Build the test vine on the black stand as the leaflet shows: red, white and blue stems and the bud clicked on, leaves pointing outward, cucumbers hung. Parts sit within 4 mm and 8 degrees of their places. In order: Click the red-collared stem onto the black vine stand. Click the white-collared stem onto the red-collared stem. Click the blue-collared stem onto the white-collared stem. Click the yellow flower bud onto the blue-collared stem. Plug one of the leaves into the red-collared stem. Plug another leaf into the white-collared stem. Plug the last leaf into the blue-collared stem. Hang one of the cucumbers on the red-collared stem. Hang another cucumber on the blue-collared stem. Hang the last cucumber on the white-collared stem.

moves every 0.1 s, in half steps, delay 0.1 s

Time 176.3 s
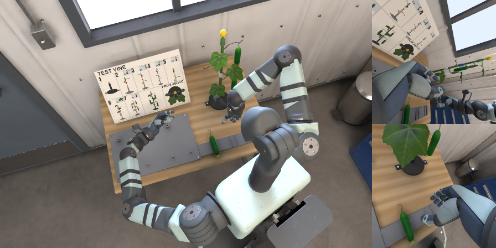C563 R524803405461591486573540555041t512513604i518566605m503566605r490566602e566700411 L465775405592467518502457410011t512477604i513443606m506464562r492466555e434770303

R469534438499528473500
R470536440502528473500
R470540443502528476500
R473542446502526476500
R477542456502524482500e423544454
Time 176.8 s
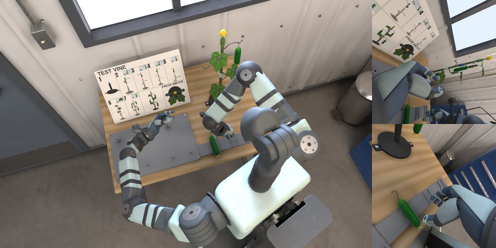C563 R517814390481598494592520535041t512513604i518566605m503566605r490566602e537710401 L465775405592467518502457410011t512477604i513443606m506464562r492466555e434770303

R482538467502520484500e440536457
R491528481502512490500e463528472
R496518490500506494500e482522490
R500508497
hold
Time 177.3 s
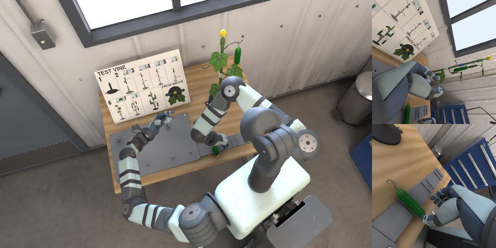C563 R515820386487599496595514527041t512513604i518566605m503566605r490566602e528717395 L465775405592467518502457410011t512477604i513443606m506464562r492466555e434770303

hold
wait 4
R504500502
R506500503
hold
R503500500
